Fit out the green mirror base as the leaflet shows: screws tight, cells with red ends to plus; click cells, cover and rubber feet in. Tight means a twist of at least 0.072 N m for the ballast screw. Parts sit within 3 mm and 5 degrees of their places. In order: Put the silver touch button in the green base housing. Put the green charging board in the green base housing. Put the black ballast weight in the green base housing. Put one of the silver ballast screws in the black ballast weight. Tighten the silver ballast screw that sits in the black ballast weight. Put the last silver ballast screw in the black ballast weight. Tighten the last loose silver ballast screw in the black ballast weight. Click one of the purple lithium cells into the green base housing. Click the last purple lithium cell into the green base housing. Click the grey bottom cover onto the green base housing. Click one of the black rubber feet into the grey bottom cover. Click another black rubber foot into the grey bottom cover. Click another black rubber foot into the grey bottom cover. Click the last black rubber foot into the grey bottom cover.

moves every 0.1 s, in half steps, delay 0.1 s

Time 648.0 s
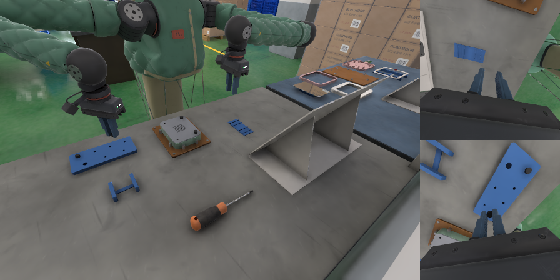C540 R426600371500600500402500521012e308517415 L523587427500600500445500583026e615547513

R610498522
R609496519
R609496519
R609498519
R607500519
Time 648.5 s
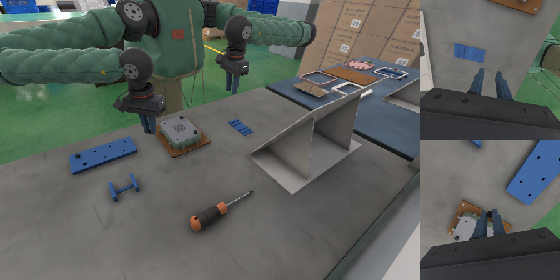C540 R455600376500600500402500521012e328550394 L523586427500600500445500583026e615547513

R589506518e598580454
R568516514
R535518507
R513520506
hold
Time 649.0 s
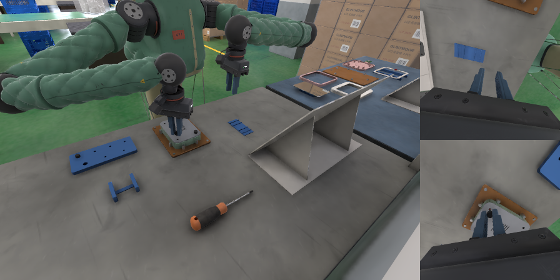C540 R473604378500600500402500521012e349569384 L523586428500600500445500583026e615547512

R499502503
hold
hold
R501500502500498500500
R501506502
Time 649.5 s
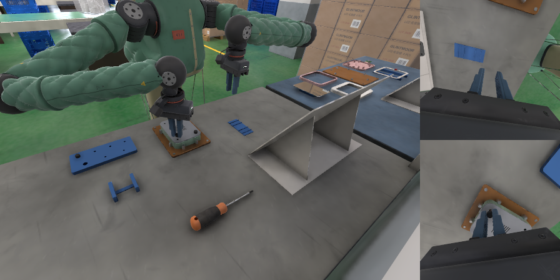C540 R474605379500600500402500521012e349569384 L523586428500600500445500583026e615547513

R501510502
R501512502
R501512502
R499510503
R499510503
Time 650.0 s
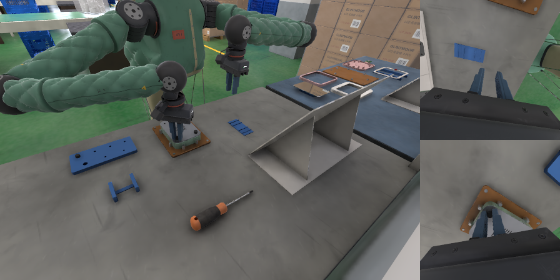C540 R474608378500600500402500520012e349570384 L523586428500600500445500583026e615547512

R501508502
R501508502
hold
hold
R501498502
R501492502
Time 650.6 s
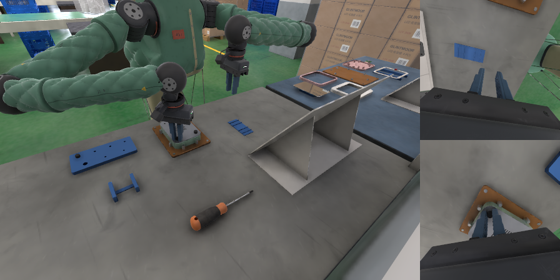C540 R474609379500600500402500520012e349570384 L523586428500600500445500583026e615547512

R501490502
hold
hold
hold
R501490502
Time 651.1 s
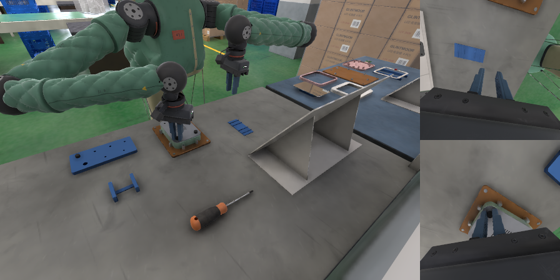C540 R474609379500600500402500520012e349570384 L523586428500600500445500583026e615547512

hold
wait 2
R500496500500500500514
R500500500500500500512
hold
R501498502
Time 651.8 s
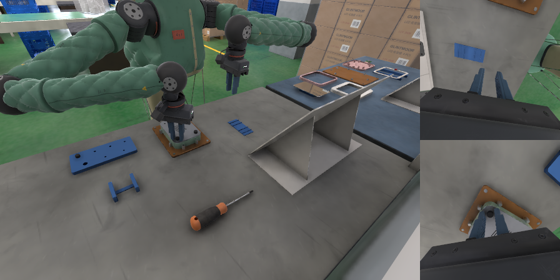C540 R474609378499600500402499520025e349570384 L523586428500600500445500583026e615547512

hold
hold
hold
hold
hold
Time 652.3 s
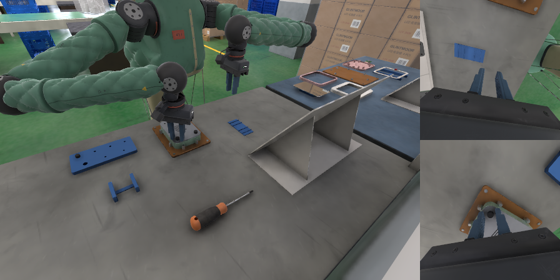C540 R474609378500600500402500520024e349571384 L523586428500600500445500583026e615547512

hold
hold
R499488503
R497478503
R487468501
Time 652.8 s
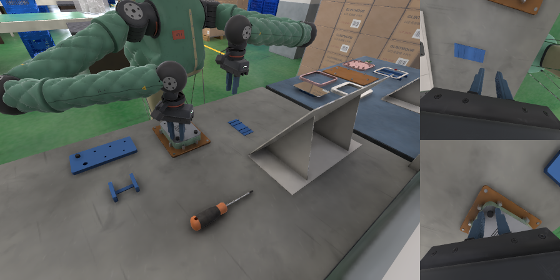C540 R474608378500600500402500520024e349570384 L523586428500600500445500583026e615547512

R471462497
R439472488
R409486483
R395494480
R390494479
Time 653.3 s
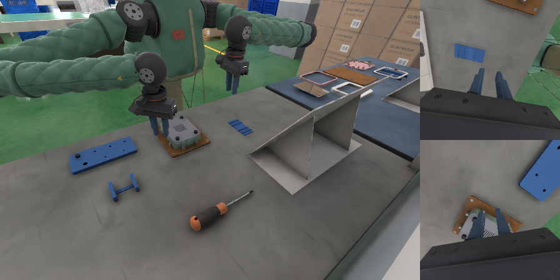C540 R458602375500600500402500520024e336559389 L523586427500600500445500583026e615547512

R390496479
R390496479
R388496478
R390496478
R387496477e455402570
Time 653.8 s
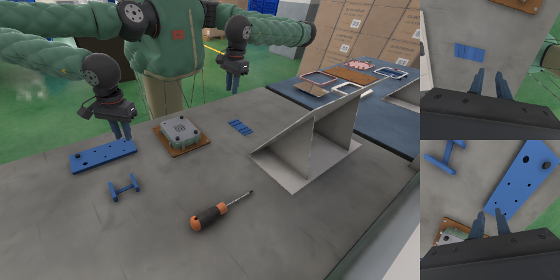C540 R428602369500600500402500520024e313526408 L523586428500600500445500583026e615547513

R390496478e464418566
R390496479e472428563
R392498479e477440557
R413510483
R440526490
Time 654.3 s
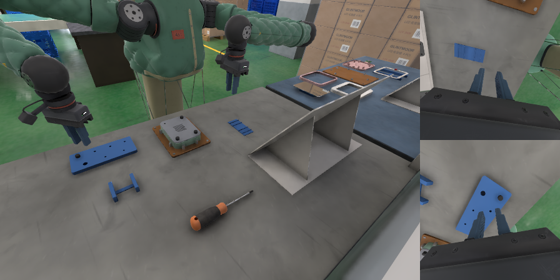C540 R399602363500600500402500521024e303501428 L523586428500600500445500583026e615547513

R468530496
R489524500
R499510503
hold
hold
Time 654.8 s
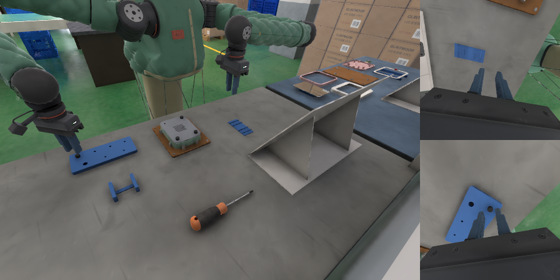C540 R393609361500600500402500521024e302498431 L523587427500600500445500583026e615547513

hold
R501506502
R501516502
R499520503
R499520503
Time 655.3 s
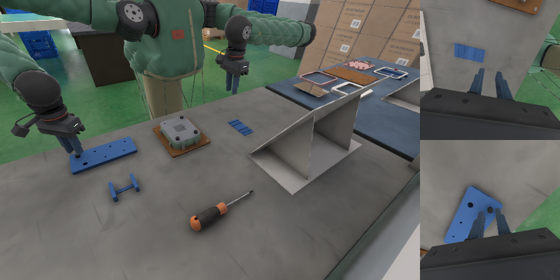C540 R393611362500600500402500521024e302499430 L523586428500600500445500583026e615547513

R499516503
R501510502
R501504502
hold
hold
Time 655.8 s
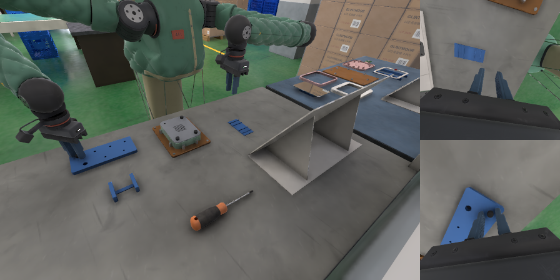C540 R393615362500600500402500521024e303501428 L523586428500600500445500583026e615547513

hold
hold
hold
R499496503
hold
hold
R500496504499500498476
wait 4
